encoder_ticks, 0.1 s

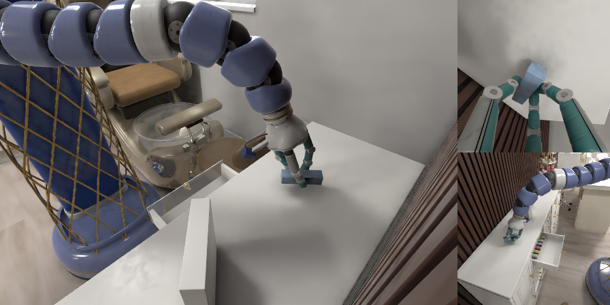R joints -14 26 -14 4 -7 -23 -86, 886 329 836, 33 24 -91, -59 81 1, 17, tips 0 -32 153, 9 5 147, -6 4 147. Torso joints 518. Camera 1078 -65 1217, -58 53 -62, 69 72 -4
1892,2344,1894,2089,1971,1784,1070,17,0,-32,153,9,5,147,-6,4,147,518

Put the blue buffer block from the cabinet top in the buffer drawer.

1894,2344,1892,2096,1971,1775,1067,2,0,-25,152,8,4,147,-2,-3,143,518
